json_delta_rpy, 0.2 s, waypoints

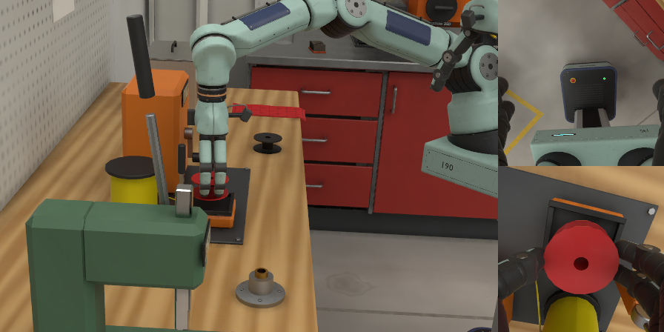R 758 -402 99, 0 0 -100, 58 82 0, 70, tips 0 -48 176, 15 45 178, -15 46 178. L 491 46 352, 0 0 -100, 0 -100 0, 152, tips 0 92 177, 15 -91 178, -15 -91 178. Camera 1707 712 699, -64 -67 -36, -73 68 4

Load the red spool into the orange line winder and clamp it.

{"right": {"position": {"x": -0.3, "y": -0.5, "z": -2.4}, "rotation": {"roll": 0.0, "pitch": -0.1, "yaw": 0.0}, "grip": 0.36, "thumb": {"thumb_x": 0.0, "thumb_y": 14.6, "thumb_z": -2.0}, "index": {"index_x": 0.0, "index_y": -11.5, "index_z": -1.3}, "middle": {"middle_x": 0.0, "middle_y": -13.2, "middle_z": -1.3}}, "left": {"position": {"x": -0.1, "y": 0.0, "z": 0.1}}}
